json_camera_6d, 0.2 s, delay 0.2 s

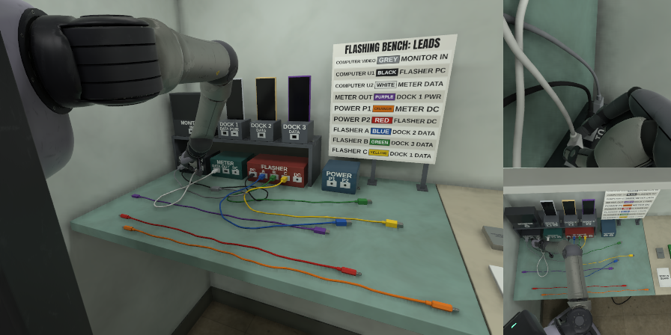R -201 8 1021, 26 49 83, -94 -9 34, 4, tips 12 27 104, 13 50 106, 6 38 53, -8 35 47. Base. Camera 362, -5 -94 -33
{"arm": {"position": [-0.201, 0.008, 1.021], "rotation": [-0.243, 0.868, -0.433, -0.935, -0.091, 0.342], "gripper": 0.004, "thumb": [0.012, 0.027, 0.104], "index": [0.013, 0.050, 0.106], "middle": [0.006, 0.038, 0.053], "ring": [-0.008, 0.035, 0.047]}, "base": [0.000, 0.000, 0.000]}

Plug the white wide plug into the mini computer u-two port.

{"arm": {"position": [-0.204, 0.011, 1.012], "rotation": [-0.244, 0.868, -0.433, -0.935, -0.091, 0.344], "gripper": 0.000, "thumb": [0.019, 0.046, 0.097], "index": [0.017, 0.030, 0.098], "middle": [0.006, 0.038, 0.053], "ring": [-0.008, 0.035, 0.047]}, "base": [0.000, 0.000, 0.000]}
